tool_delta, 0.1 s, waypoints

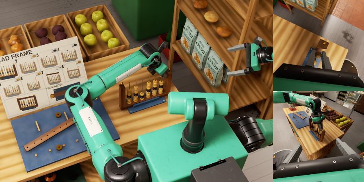R 426 1229 1244, -84 50 22, 11 -25 96, 110. L 151 1420 1348, 34 90 28, 64 0 -77, 20. Base. Camera 1588, 2 75 66, 100 -2 0

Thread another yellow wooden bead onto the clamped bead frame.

R500500500500500500500 L500500500500500500504 B500500499
